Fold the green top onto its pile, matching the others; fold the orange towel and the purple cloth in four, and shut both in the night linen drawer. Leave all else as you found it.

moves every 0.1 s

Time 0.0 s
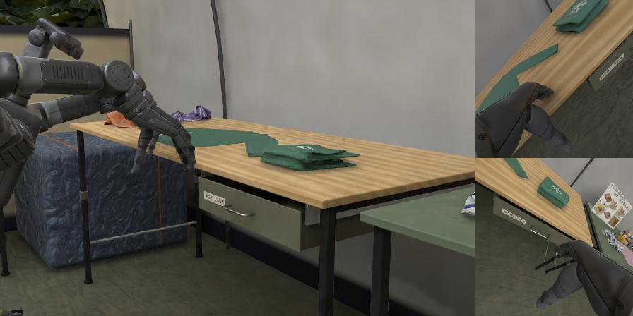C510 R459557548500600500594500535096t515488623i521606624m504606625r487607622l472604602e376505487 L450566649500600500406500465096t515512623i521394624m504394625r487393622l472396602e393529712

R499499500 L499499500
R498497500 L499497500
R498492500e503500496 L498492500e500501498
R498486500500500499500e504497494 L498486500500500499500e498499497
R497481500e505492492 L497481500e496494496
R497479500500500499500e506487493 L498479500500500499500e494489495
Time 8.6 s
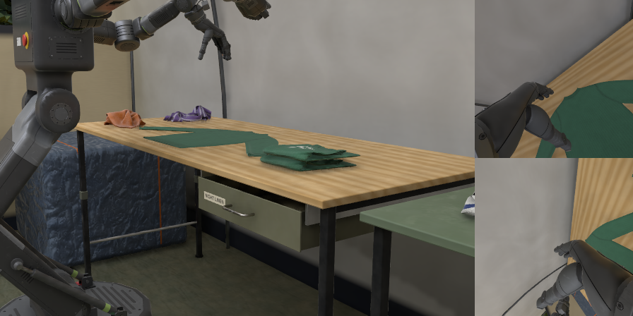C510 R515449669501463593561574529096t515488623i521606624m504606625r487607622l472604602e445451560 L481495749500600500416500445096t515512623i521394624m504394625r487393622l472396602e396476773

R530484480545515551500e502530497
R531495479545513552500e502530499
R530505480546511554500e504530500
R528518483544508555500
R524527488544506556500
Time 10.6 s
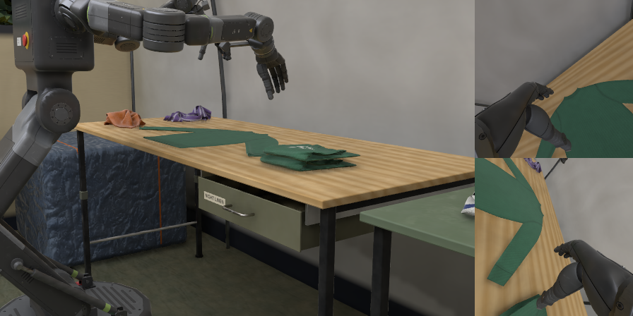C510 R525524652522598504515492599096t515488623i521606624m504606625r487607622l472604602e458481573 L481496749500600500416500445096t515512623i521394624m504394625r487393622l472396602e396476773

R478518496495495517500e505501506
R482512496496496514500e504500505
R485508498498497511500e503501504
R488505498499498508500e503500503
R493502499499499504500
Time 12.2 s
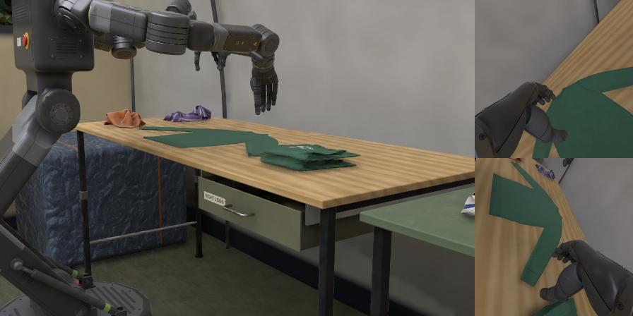C510 R517535650500600500510500600068t515505624i521588626m504589625r488589622l472593608e460483575 L476506737500600501405500467068t515495624i521412626m504411625r488411622l472407608e393484775

R499510500t500511500i500495500m500496500r500494500l500491501 L486524471499518500500t500495500i500501500m500501500r500506500l500508501
R498510501t500501500i500499500m500498500r500499500l500498500 L486524472499517500500t501482498i500508499m500504499r500505500l500507500
R498510501t500503500i500497500m500495500r500497500l500498499 L487523472500517500500t500498500i500504500m500504500l500502500
R499511500t500502500m500499500l500499500 L487524472500518500500t500491499i500506500m500505500l500502500
R499510500t501519497i500491499m500496499 L487524471499518499500t499505500i500499500e495512498
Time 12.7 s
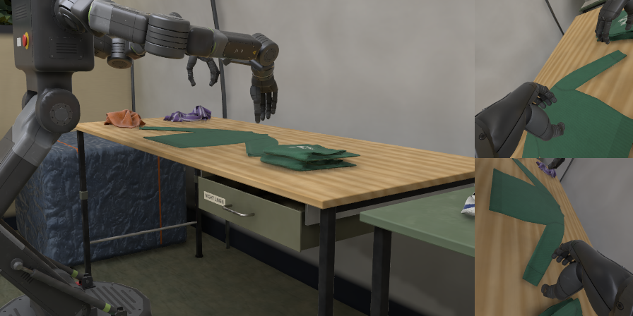C510 R517541650500600500510500600059t515511625i521586626m504584625r488583622l473585609e459485576 L470519722500600501400500499046t515482624i521422625m504420625r488420622l473417609e390493774

R498510501t500501500i500500499m500498500 L486524472499517499500i500499500
R498510501i500499500 L486524472500517500500t500505501
R499511500t499491501 L487524472500517500500
R499510500 L487523472500518500500
R498510501 L487523472499518500500
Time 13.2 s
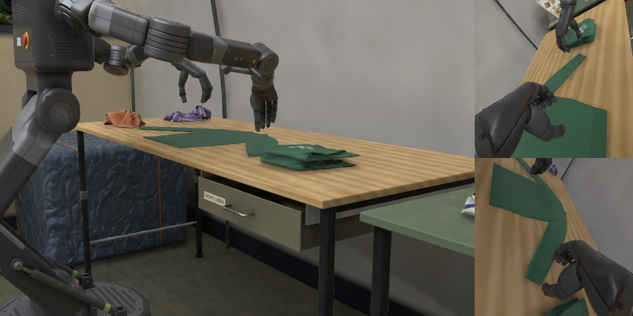C510 R517547650500600500510500600055t515513624i521582625m504582625r488583622l473584609e459487577 L465531709500600501404500527050t515486625i521421625m504420625r488420622l473418609e388499772

R498510501 L486524472499518500500
R499510501 L486524472500517500500
R499510500 L488524476500515500500
R499511500 L493525484500509500500
R498511500 L496527491500505500500
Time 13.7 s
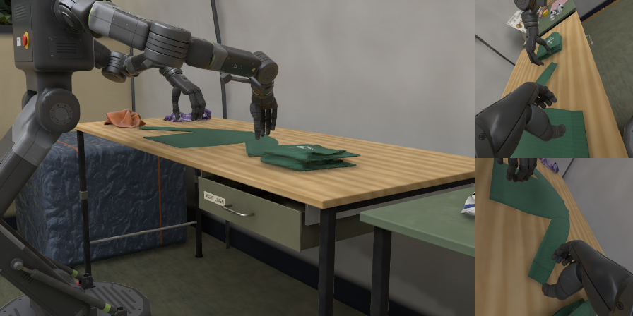C510 R516553651500600500510500600055t515512624i521582626m504582625r488583622l473584609e459489578 L459545694500600500416500554050t515486625i521420625m504420625r488420622l473418609e388505768

R498510501 L498527494500503500500
R499510501 L498527495499503499500
R499511500 L497527494499503499500
R499509500 L497522495500503500500
L499510497
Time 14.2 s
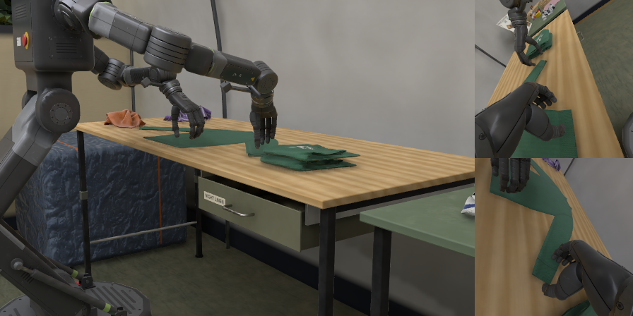C510 R516559651500600500510500600055t515512624i521582626m504582625r488583622l473584609e459492579 L458559691500600500419500559050t515486625i521420625m504420625r488420622l473418609e386511764

hold
hold
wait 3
R498497501 L498498501
hold
hold
